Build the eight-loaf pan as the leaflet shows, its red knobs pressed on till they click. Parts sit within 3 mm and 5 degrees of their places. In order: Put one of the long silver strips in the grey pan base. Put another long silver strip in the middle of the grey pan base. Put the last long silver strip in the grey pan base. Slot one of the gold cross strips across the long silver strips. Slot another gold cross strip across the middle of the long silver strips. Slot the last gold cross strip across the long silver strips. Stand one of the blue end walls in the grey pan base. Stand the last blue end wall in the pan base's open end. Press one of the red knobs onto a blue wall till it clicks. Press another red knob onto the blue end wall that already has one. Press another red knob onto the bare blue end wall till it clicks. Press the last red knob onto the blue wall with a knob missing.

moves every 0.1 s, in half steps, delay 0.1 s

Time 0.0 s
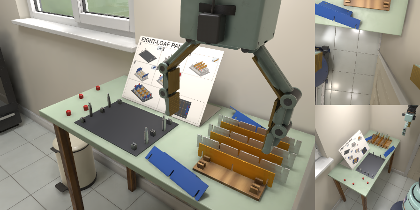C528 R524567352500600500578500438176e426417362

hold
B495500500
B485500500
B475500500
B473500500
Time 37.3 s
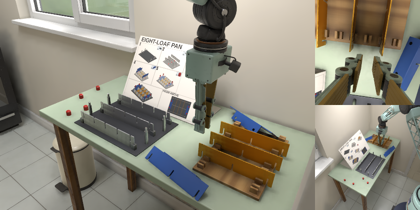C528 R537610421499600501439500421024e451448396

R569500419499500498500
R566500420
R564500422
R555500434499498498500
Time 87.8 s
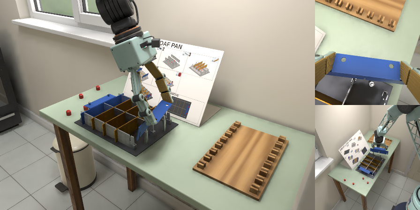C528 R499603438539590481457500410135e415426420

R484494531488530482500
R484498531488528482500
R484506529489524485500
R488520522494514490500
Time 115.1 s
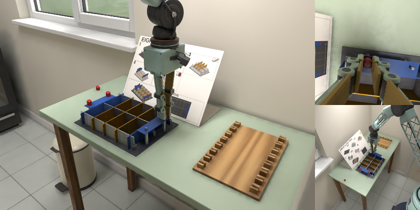C528 R504616455500600500437500422018e436442419

R500510500
R500506500
hold
hold
R500500500
hold
hold
hold
R500500500500500500511
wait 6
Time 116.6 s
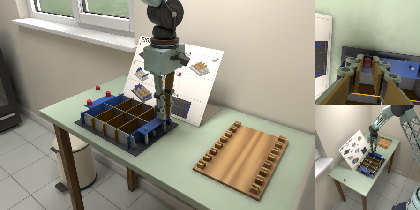C528 R504616455500600500437500422029e436442419

hold
R500498500
R500490500
R500482500
R498476499
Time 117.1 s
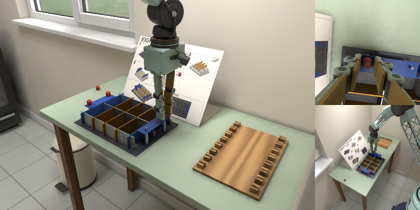C528 R504615455500600500437500422029e435440418

R498478499
hold
hold
R501502502500500500471
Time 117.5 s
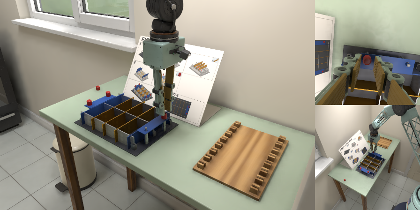C528 R503611455500600500437500422029e434439418

hold
hold
hold
hold
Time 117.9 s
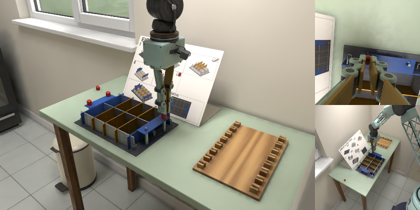C528 R503611455500600500437500422000e434439418

hold
hold
R500504500
R500508500
R500510500
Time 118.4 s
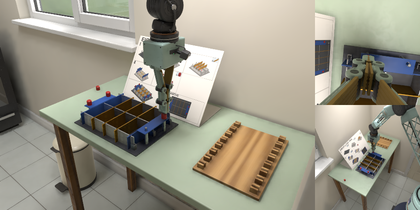C528 R503612455500600500437500422000e434439418

R500510500
R500508500
R500510500
R500514500
